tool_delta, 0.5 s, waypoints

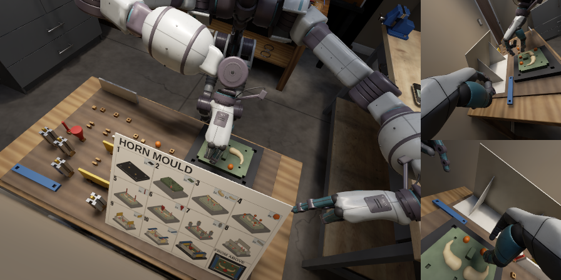R 90 584 346, -2 100 -4, -30 -5 -95, 18, tips 21 31 154, 23 84 155, 8 55 91. L 372 540 148, -14 99 0, 98 14 10, 0, tips 44 -96 117, 40 -136 150, 8 -50 80. Base. Camera 1494, 11 82 56, 99 -13 0

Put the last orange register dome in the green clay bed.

R313491518501501470499t500501500i500500500m500500502 L500500500t500500500i500501500m500500500 B500500500
